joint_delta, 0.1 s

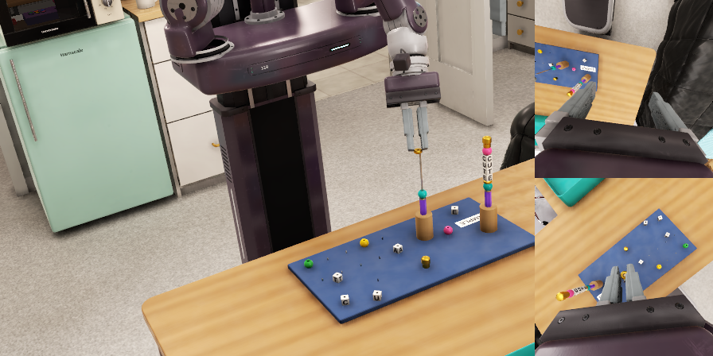R joints -51 46 14 98 -65 34 -41, 418 71 211, 46 -25 -85, -49 -87 -1, 13. L joints 32 10 18 113 0 40 -32, 344 364 350, 0 0 -100, 0 100 0, 94. Torso joints 785. Base. Camera 1473 -590 778, -85 30 -43, 39 91 -15

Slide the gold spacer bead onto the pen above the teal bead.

R485505497495515507499496 B500500500
